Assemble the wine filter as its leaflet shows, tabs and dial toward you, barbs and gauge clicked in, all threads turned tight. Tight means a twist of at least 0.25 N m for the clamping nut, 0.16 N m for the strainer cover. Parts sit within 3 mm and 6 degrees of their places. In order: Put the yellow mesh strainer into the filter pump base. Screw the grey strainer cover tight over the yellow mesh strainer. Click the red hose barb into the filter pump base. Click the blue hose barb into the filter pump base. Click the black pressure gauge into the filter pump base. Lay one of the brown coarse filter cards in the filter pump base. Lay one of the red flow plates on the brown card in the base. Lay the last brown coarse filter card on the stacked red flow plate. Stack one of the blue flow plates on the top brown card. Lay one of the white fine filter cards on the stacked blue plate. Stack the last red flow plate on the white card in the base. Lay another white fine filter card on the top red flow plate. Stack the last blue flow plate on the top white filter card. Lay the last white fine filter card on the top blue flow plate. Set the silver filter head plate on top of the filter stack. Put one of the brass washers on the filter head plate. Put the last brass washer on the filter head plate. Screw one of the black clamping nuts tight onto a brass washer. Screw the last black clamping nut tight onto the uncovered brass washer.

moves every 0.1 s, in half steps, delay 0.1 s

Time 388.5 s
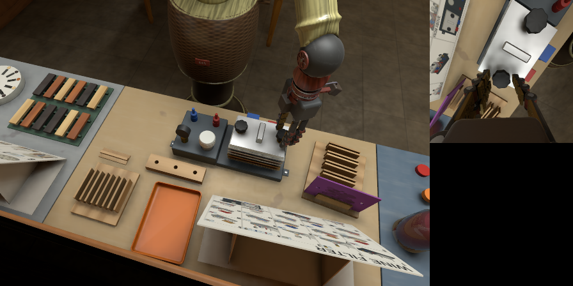C560 R552656351499600501463499593046e525517426

R498496503498376499500
R499496502498376499500
R499496502500376500500
R499496502500376500500
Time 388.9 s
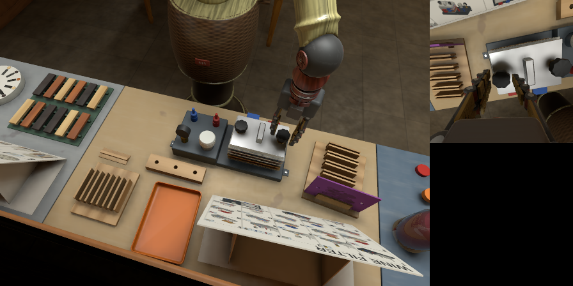C560 R552655351500600501405499531046e525517426

R499496502500376500500
R498496503498376499500
R498496503498376499500
R498496503500376500500
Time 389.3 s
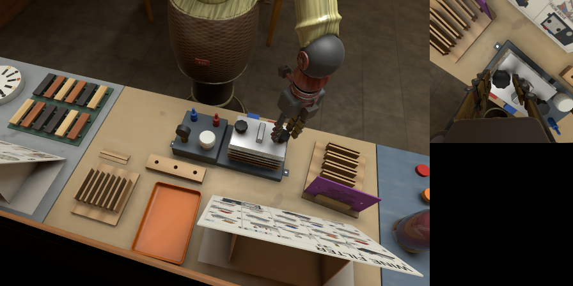C560 R552656351499600501415500447046e525517426

R499496502500376500500
R499496502500376500500
R499496502498376499500
R498496503498376499500
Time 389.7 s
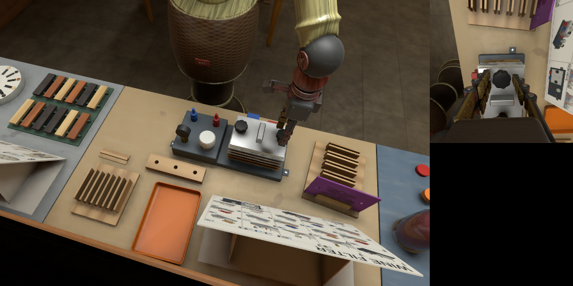C560 R552656351499600501486501401046e525517426

R498496503500376500500
R499496502500376500500
R499496502500384500500
R499496502500426500500
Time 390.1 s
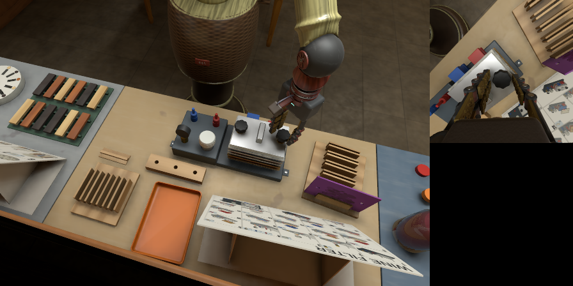C560 R552655351499600501566501425046e525517426

R498496503500470500500
hold
hold
R499496502498500499460
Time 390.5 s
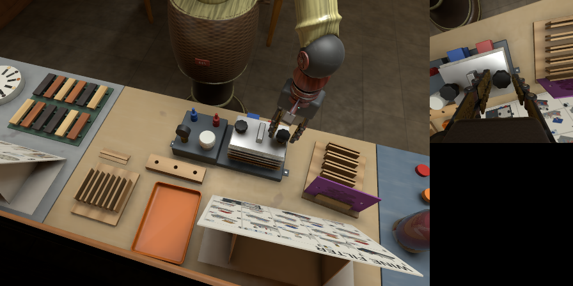C560 R552656351499600501587502451046e525517426

R500496503498500499460
R499496504500500500460
hold
R499496502
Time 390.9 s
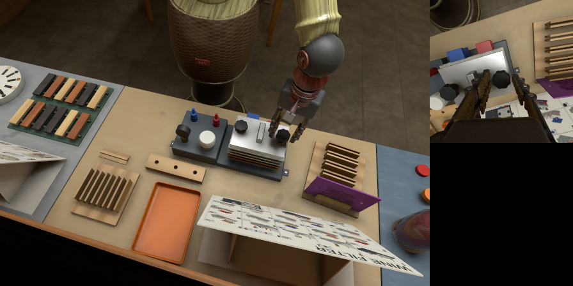C560 R552655351499600501587501451046e525517426

R499496502500500500460
R496496502500500500461
R496496502
hold
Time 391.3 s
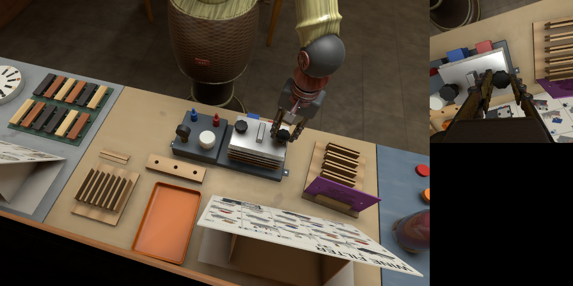C560 R552655351499600501587501451037e525517426

hold
hold
hold
R496496502500508500500
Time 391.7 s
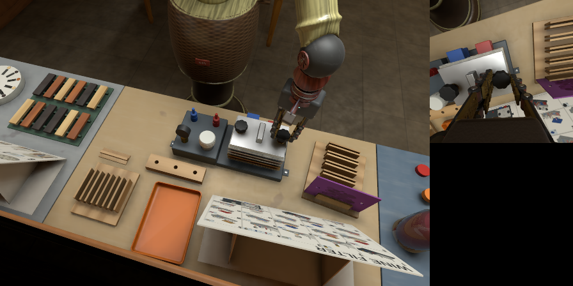C560 R552655351499600501587501451036e525517426

R496496502500548500500
R496496502500594500500
R496496502500620500500
R496496502500624500500
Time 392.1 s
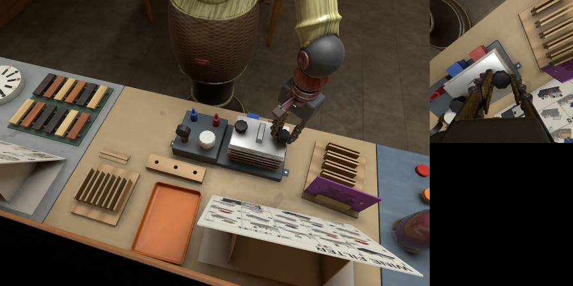C560 R552655351499600501560501420036e525517426

R496496502500624500500
R497496505500624500500
R497496505500626500500
R497496505502626501500
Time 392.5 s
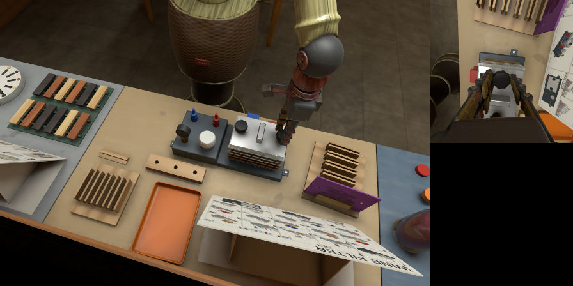C560 R552656350500600501478501402036e525517426

R497496505502626501500
R497496505502626501500
R497496505502626501500
R498496506502624501500
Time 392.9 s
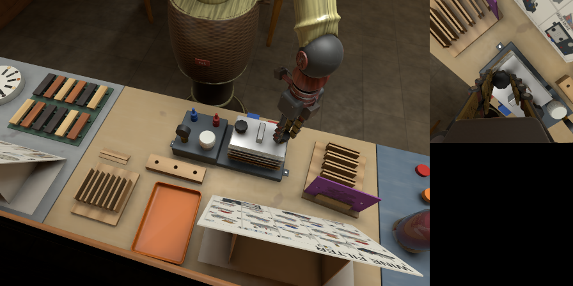C560 R552656350500600500411500455036e525517427

R498496506502624501500
R499496504502626501500
R499496504502626501500
R499496504500624500500
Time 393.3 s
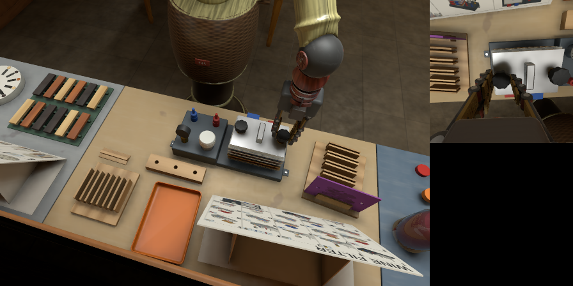C560 R552656350499600501408499539036e525517427

R499496504500624500500
R499496504502624501500
R500496503502624501500
R500496503502624501500
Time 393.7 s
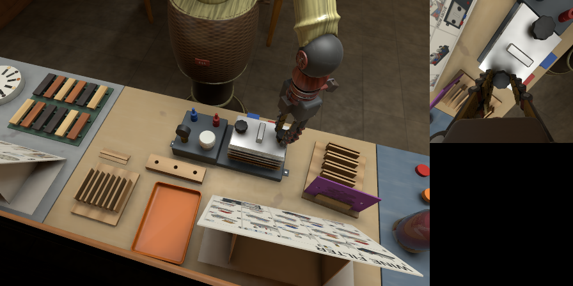C560 R551656351499600500470499595036e525517427

R500496503500624500500
R500496503501624498500
R499496502501624498500
R499496502501616498500
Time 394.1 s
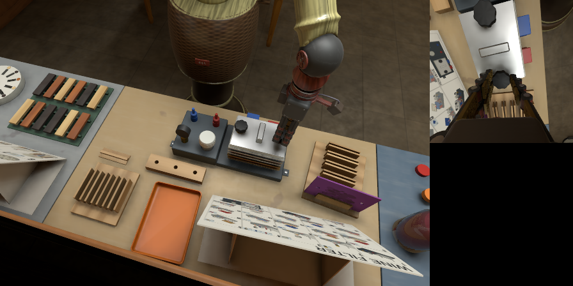C560 R552656351499600500553500585036e525517427

R499496502501576498500
R499496502501532498500
hold
hold
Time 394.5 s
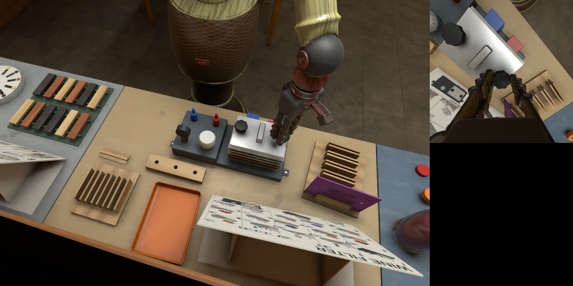C560 R552656351499600500585501553036e525517427

R499496502501500498510
hold
hold
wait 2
R498496503500500500500
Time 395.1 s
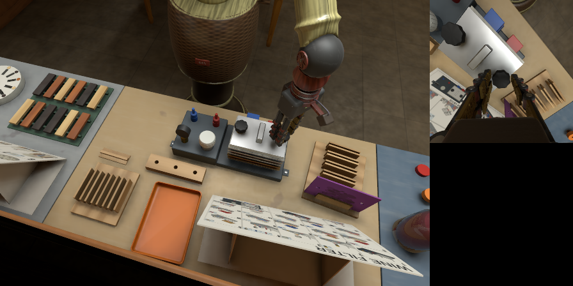C560 R552656351499600501585500553046e525517426

R498496503500492500500
R498496503500452500500
R499496502500408500500
R499496502498382499500
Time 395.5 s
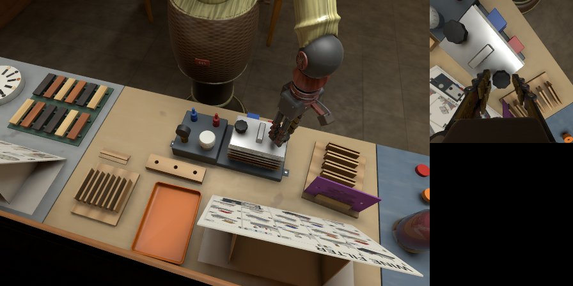C560 R552656351499600501578500563046e525517426

R500496503498378499500
R498496503500378500500
R498496503500378500500
R498498503500376500500
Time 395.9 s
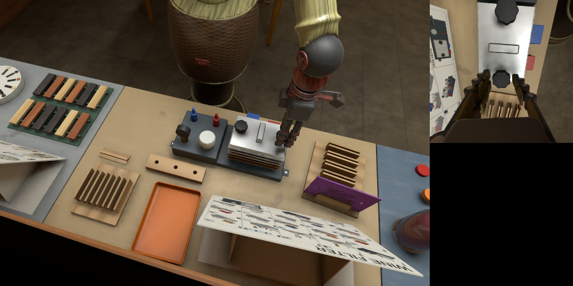C560 R552656351499600501506499600046e525517426

R498498503500376500500
R498496503500376500500
R499496502501378498500
R499496502501378498500
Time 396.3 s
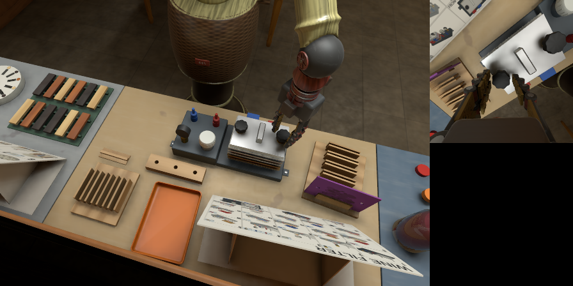C560 R552656351499600501427499569046e525517426

R499496502498378499500
R498496503498378499500
R499496504500376500500
R498496503500376500500
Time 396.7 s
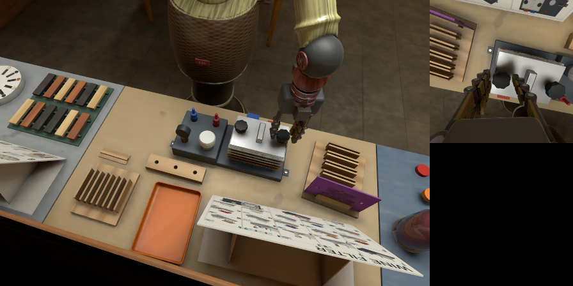C560 R552656350500600501401500490046e525517427

R499496502500378500500
R499496502498378499500
R499496502498378499500
R498496503500376500500
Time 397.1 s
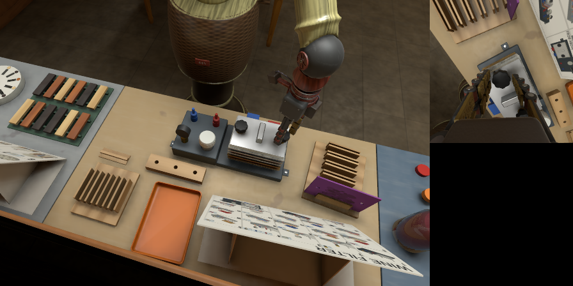C560 R552656350499600501443500418046e525517426

R498496503500376500500
R500498503500378500500
R499498502498378499500
R498496503500378500500
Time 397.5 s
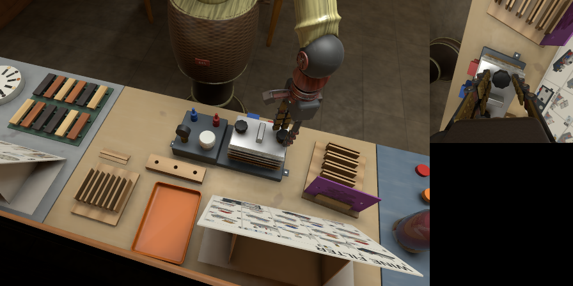C560 R552656350499600501526501403046e525518426

R498496503500384500500
R500496503500424500500
hold
R498496503
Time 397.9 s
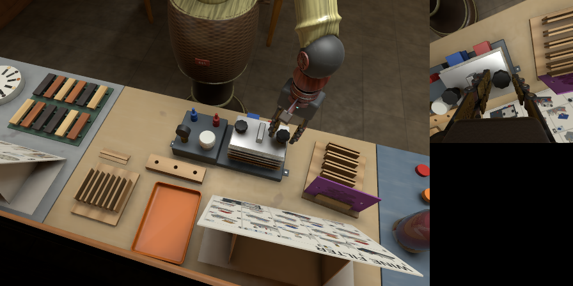C560 R552656351499600501585501447046e526518426

hold
hold
hold
R499496502500500500460
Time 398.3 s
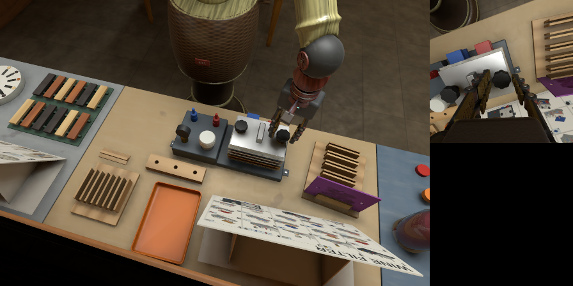C560 R552656351499600501585501448046e525518426

R499496502500500500460
R499496502498500499460
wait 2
R498496503500500500460
R498496503500500500464
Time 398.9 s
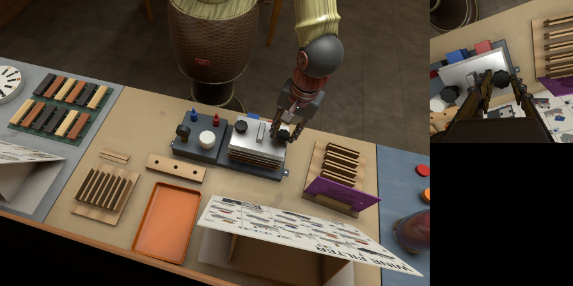C560 R552656350499600500585501448036e525517427

hold
hold
hold
hold
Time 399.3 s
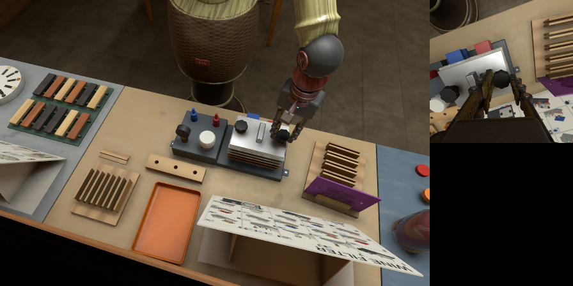C560 R552656350499600500585501448035e525517427

hold
R498496503500526500500
R498496503500572500500
R498496503502608501500
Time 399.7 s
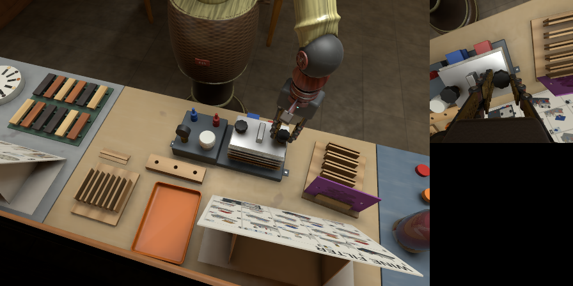C560 R552656351499600500582501443035e525517427

R499496502502620501500
R498496503500622500500
R498496503500622500500
R498496503503622500500
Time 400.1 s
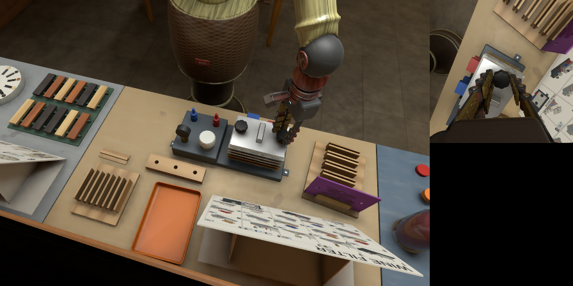C560 R552656351499600500517500402035e525517427

R498496503501624498500
R498496503500624500500
R498496503501624498500
R498496503501622498500
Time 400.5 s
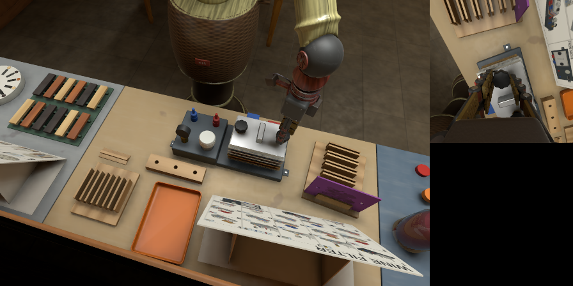C560 R552656351499600500436500423035e525517427

R498496503500622500500
R498496503501622498500
R498496503501624498500
R498496503500624500500
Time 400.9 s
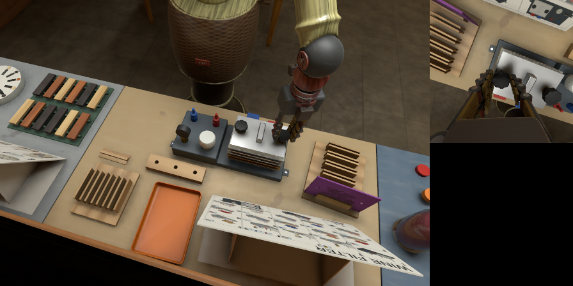C560 R552656351499600500400499498035e525517427

R498496503500624500500
R498496503500622500500
R498496503500622500500
R498496503500622500500
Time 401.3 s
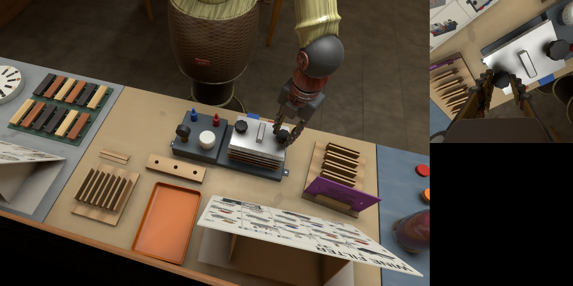C560 R552656350499600501434499575035e525517427

R498496503500624500500
R498496503500624500500
R498496503500622500500
R498496503500622500500
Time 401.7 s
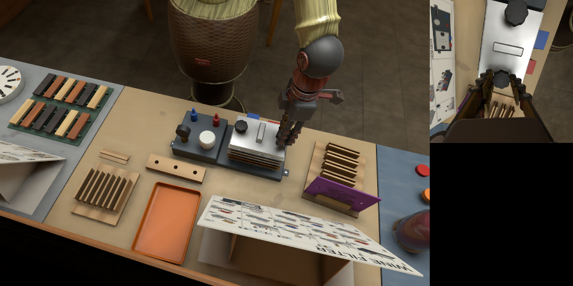C560 R552656350499600501514499599035e525518427

R498496503500624500500
R498496503500598500500
R498496503500552500500
hold
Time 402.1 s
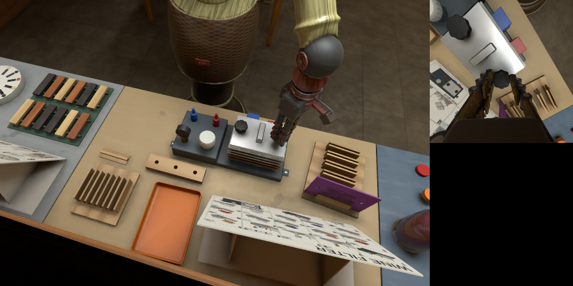C560 R552656350499600501581500559035e525518427

hold
hold
R498496503500498500511
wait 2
R498496503500500500500
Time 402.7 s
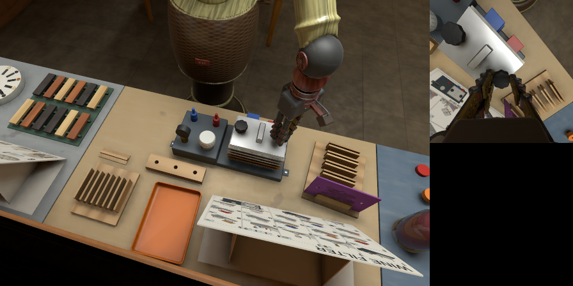C560 R552656350499600501585500553035e525518427

hold
hold
hold
hold
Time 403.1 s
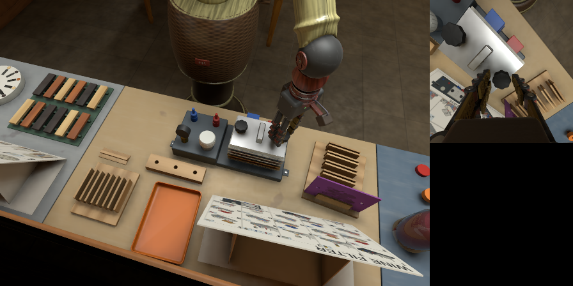C560 R551656351499600501585500553046e525518426

R500496503500474500500
R500496503500430500500
R499496502500394500500
R498496503500380500500
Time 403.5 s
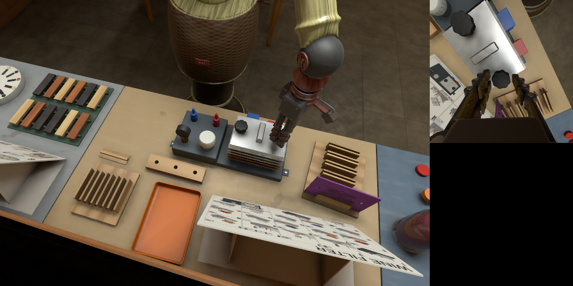C560 R552656351499600501565500576046e525518426

R498496503500378500500
R498496503501378498500
R499496502501380498500
R499496502500380497500
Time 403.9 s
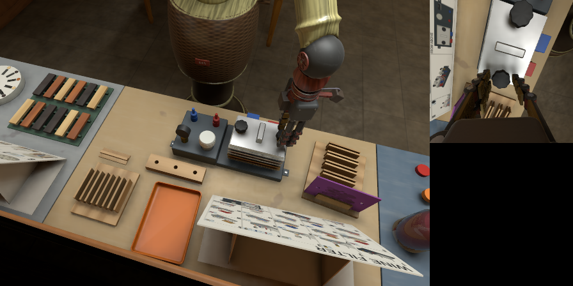C560 R552656351499600501485499599046e525518426

R498496503498380499500
R498496503498378499500
R498496503500378500500
R499496502500378500500
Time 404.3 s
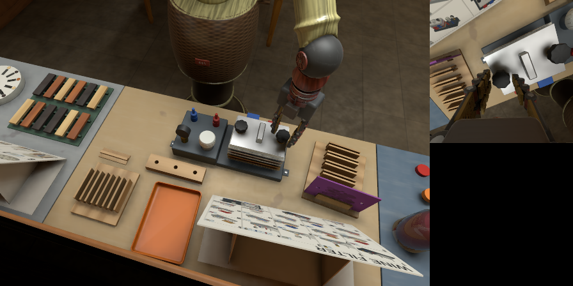C560 R552656351500600501416499554046e525518427

R499498502500380500500
R499498502500380500500
R498496503500378500500
R498496503498378499500
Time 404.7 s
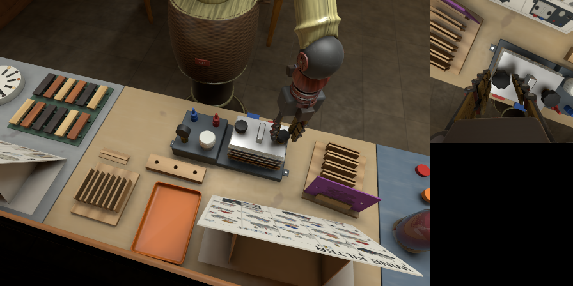C560 R552656350499600501404499472046e525518426

R498496503498380499500
R498496503500380500500
R499496502500378500500
R499496502500378500500
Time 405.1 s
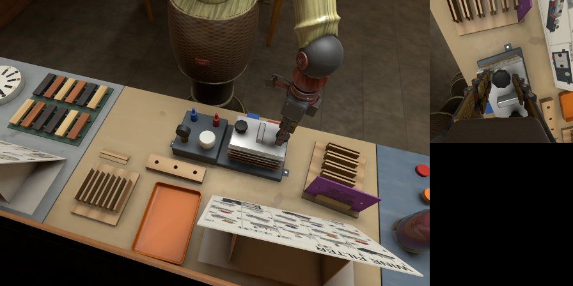C560 R552656351499600501458500409046e525518426

R499496502500380500500
R499496502500380500500
R499496504500378497500
R499496504500378497500
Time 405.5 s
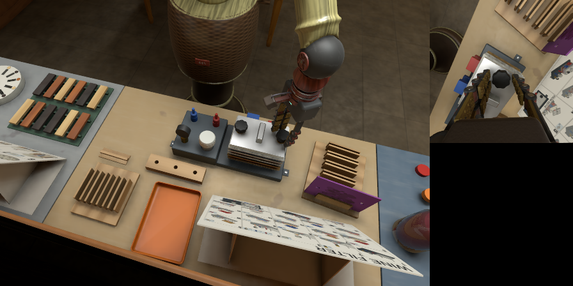C560 R552656350499600501540501408046e525518426

R498496503498404499500
R499496502500450500500
hold
R499496502
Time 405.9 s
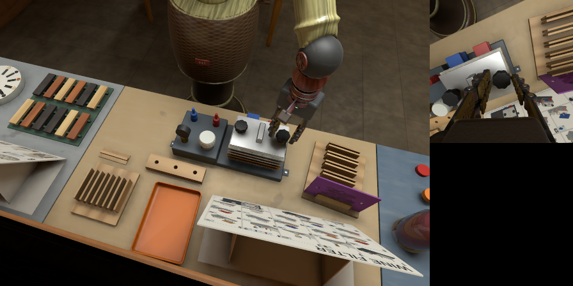C560 R552656351500600501582501443046e525518426

hold
R498496503500500500460
R498496503500500500460
R498496503500500500460
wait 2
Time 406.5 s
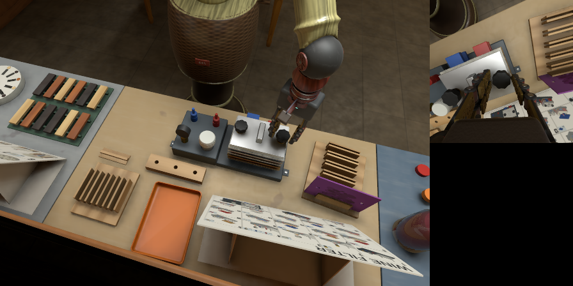C560 R552656351499600501582501442043e525518426

R499496502498500499460
hold
hold
hold
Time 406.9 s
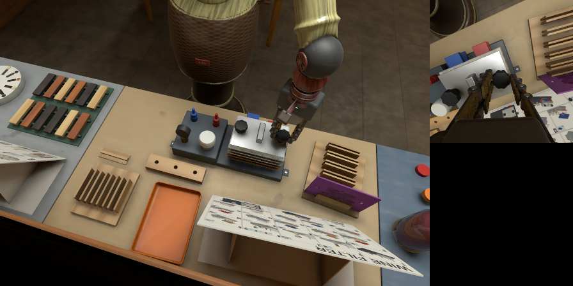C560 R552656350500600501582501442036e525518426

hold
hold
hold
R498496503499526502500
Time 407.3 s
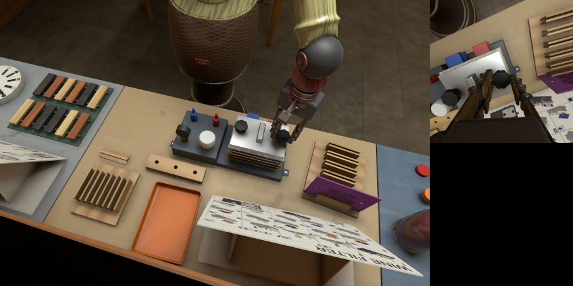C560 R552656350500600501582501442036e525518426

R498496503499570502500
R498496503500606500500
R498496503502620501500
R498496503502622501500
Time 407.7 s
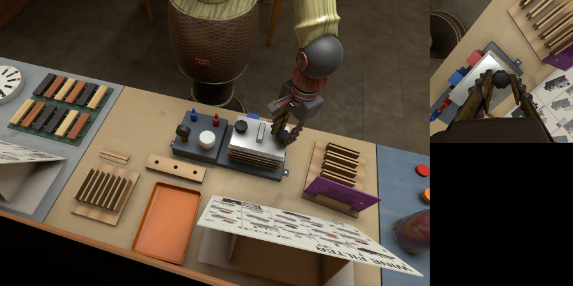C560 R552656350500600500543501410036e525518427

R498496503502622501500
R498496503502622501500
R498496503502622501500
R499496504502622501500
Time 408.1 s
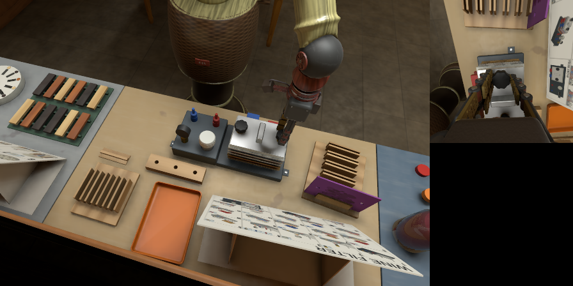C560 R552656350499600500459500409036e525518427

R499496504502622501500
R499496504501622498500
R499496504501622498500
R499496504501622498500
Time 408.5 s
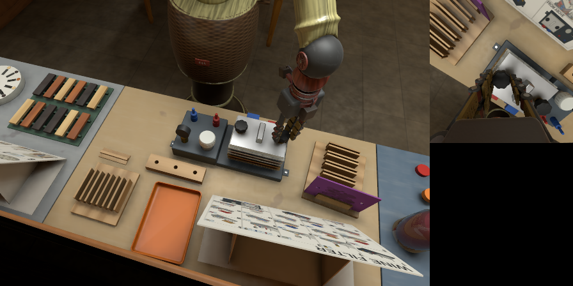C560 R552656350499600500404499471035e525518427

R499496504501622498500
R499496504501622498500
R500496503500622500500
R500496503500622500500
